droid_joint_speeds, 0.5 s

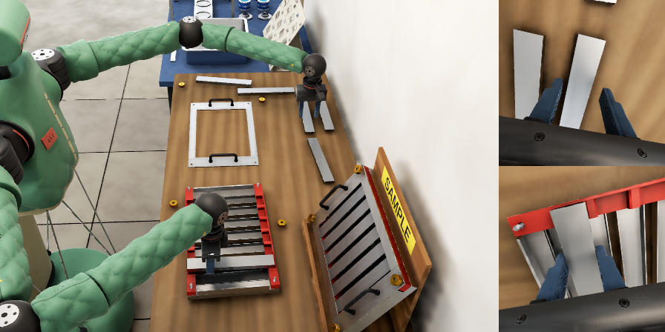R joints 96 68 -98 118 92 -88 43, 658 -380 56, -4 0 -100, -10 99 1, 35. L joints 92 37 -94 65 -88 87 -59, 994 340 53, 0 0 -100, -100 -5 0, 48. Torso joints 580. Base. Camera 746 -1233 1154, 1 75 -66, 100 0 2

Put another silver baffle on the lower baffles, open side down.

[-0.03, 0.00, 0.00, 0.01, -0.06, 0.05, 0.01, 0.75, -0.05, 0.00, -0.01, -0.01, -0.02, -0.06, -0.01, 0.56, 0.000, 0.000, 0.000, 0.000]
